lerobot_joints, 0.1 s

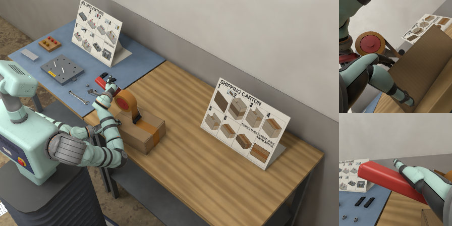R joints 35 13 -41 100 9 -58 113, 528 66 225, 38 76 -53, 93 -29 24, 0, tips 54 80 66, 17 31 65, 3 33 60. L joints 28 21 -74 101 -33 -63 104, 402 -59 76, 62 -30 -73, -66 31 -69, 81, tips 13 11 103, 18 -90 103, 4 -92 105. Torso joints 373. Base. Camera -476 -1155 1643, 53 43 -73, 59 -81 -5
{"right_j1.pos": 35.1, "right_j2.pos": 13.2, "right_j3.pos": -41.1, "right_j4.pos": 100.0, "right_j5.pos": 9.2, "right_j6.pos": -57.7, "right_j7.pos": 112.5, "right_grip.pos": 0, "right_thumb_x.pos": 54.2, "right_thumb_y.pos": 80.1, "right_thumb_z.pos": 66.2, "right_index_x.pos": 17.2, "right_index_y.pos": 30.7, "right_index_z.pos": 65.3, "right_middle_x.pos": 3.3, "right_middle_y.pos": 33.0, "right_middle_z.pos": 59.6, "left_j1.pos": 27.6, "left_j2.pos": 21.1, "left_j3.pos": -73.6, "left_j4.pos": 101.4, "left_j5.pos": -32.5, "left_j6.pos": -63.4, "left_j7.pos": 103.8, "left_grip.pos": 100, "left_thumb_x.pos": 12.5, "left_thumb_y.pos": 10.8, "left_thumb_z.pos": 103.1, "left_index_x.pos": 18.2, "left_index_y.pos": -90.4, "left_index_z.pos": 103.0, "left_middle_x.pos": 3.7, "left_middle_y.pos": -91.8, "left_middle_z.pos": 104.6, "t1.pos": 373.2, "forward.pos": 0.0, "left.pos": 0.0, "turn_left.pos": 0.0}

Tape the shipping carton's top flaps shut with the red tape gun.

{"right_j1.pos": 38.2, "right_j2.pos": 9.5, "right_j3.pos": -43.9, "right_j4.pos": 95.6, "right_j5.pos": 5.4, "right_j6.pos": -57.9, "right_j7.pos": 117.9, "right_grip.pos": 0, "right_thumb_x.pos": 53.8, "right_thumb_y.pos": 79.6, "right_thumb_z.pos": 66.8, "right_index_x.pos": 18.3, "right_index_y.pos": 31.8, "right_index_z.pos": 57.9, "right_middle_x.pos": 4.1, "right_middle_y.pos": 35.8, "right_middle_z.pos": 53.2, "left_j1.pos": 27.8, "left_j2.pos": 21.1, "left_j3.pos": -73.5, "left_j4.pos": 101.3, "left_j5.pos": -31.5, "left_j6.pos": -63.3, "left_j7.pos": 103.3, "left_grip.pos": 92, "left_thumb_x.pos": 12.5, "left_thumb_y.pos": 10.4, "left_thumb_z.pos": 102.8, "left_index_x.pos": 18.2, "left_index_y.pos": -80.4, "left_index_z.pos": 106.0, "left_middle_x.pos": 3.7, "left_middle_y.pos": -85.8, "left_middle_z.pos": 106.6, "t1.pos": 372.4, "forward.pos": 0.1, "left.pos": 0.1, "turn_left.pos": 0.0}
